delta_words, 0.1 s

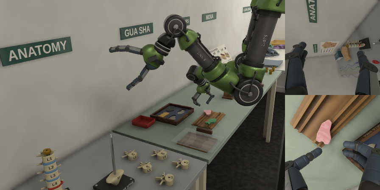R 358 654 1592, -1 100 0, -97 -1 -26, 48, tips 0 -33 129, 12 32 131, -12 32 131. L -86 218 914, -95 32 3, 32 95 0, 126, tips 0 75 145, 12 -74 147, -12 -74 147. Base. Camera 722, -2 33 94, 100 6 0

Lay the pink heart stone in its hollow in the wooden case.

R right 24 down 12 near 7 cw 13 open 1t500500500i500500500m500500500 B500500500
